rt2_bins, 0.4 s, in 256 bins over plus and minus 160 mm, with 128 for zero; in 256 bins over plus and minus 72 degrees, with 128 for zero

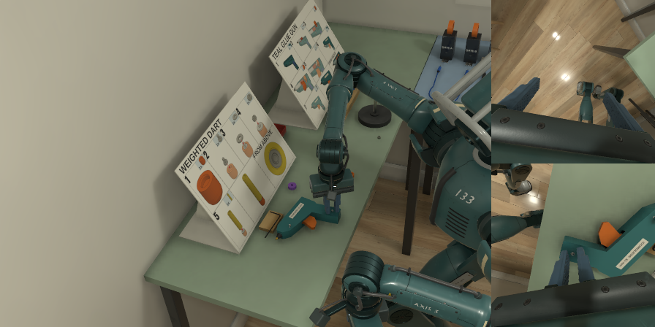R 366 -186 861, -1 -1 -100, 100 0 -1, 15. L 440 346 1043, 0 0 -100, 0 -100 0, 110. Base. Camera 637 961 2068, -3 -76 -65, -99 13 -10

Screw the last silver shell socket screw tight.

0 128 128 137 128 128 128 222 128 128 128 128 128 128 0 128 128 128
